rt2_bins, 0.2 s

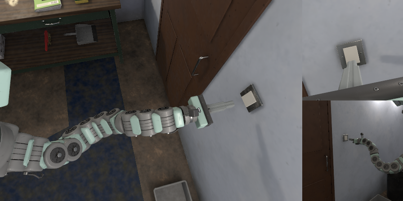R 854 -172 1285, 98 -21 0, -21 -98 0, 0. Base. Camera 460 -243 1916, 20 31 -93, 89 -44 4

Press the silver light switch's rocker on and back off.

0 132 127 127 128 128 128 254 128 128 128
